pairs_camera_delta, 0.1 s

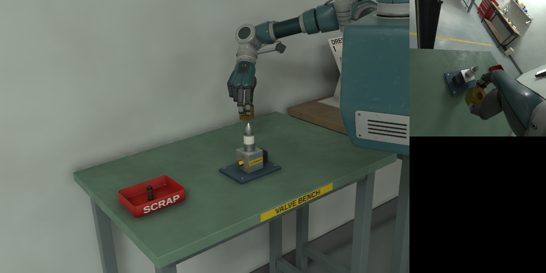R 131 -85 1398, 6 93 37, -31 37 -87, 36, tips 15 22 124, 23 71 125, 6 74 125, -10 43 56, -22 41 51. Base. Camera 604, -6 -93 -37

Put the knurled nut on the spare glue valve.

position x=-3 y=-7 z=-24 rotation rx=-1.7 ry=-17.9 rz=-7.0 grip=-15 thumb thumb_x=+1 thumb_y=+19 thumb_z=-5 index index_x=-1 index_y=-9 index_z=-2 middle middle_x=+0 middle_y=-11 middle_z=-3 ring ring_x=+0 ring_y=-1 ring_z=+0 little little_x=+1 little_y=-1 little_z=+1 | base forward=+0 left=+0 turn_left=+0.0
